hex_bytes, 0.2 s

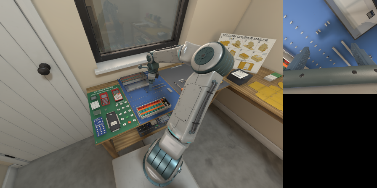R 76 523 599, 1 100 0, 16 -1 99, 92. Base. Camera 585, 0 72 69, 100 0 0

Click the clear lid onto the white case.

99B9A781E80A80445F296800800800
